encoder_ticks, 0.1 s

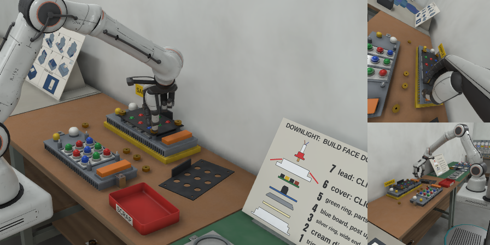R joints 13 26 99 30 62 -117, 650 10 137, 1 1 -100, 51 86 1, 20, tips 21 46 176, 33 87 178, 9 87 177, -14 57 94, -30 55 85. Torso joints 502. Base. Camera -460 -1275 909, 64 65 -41, 72 -69 1
2191,2339,3170,2393,2751,719,20,21,46,176,33,87,178,9,87,177,-14,57,94,-30,55,85,502,0,0,2048

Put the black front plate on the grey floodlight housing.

2226,2398,3083,2309,2878,609,20,21,46,176,33,87,178,9,87,177,-14,57,93,-30,56,84,502,0,0,2048
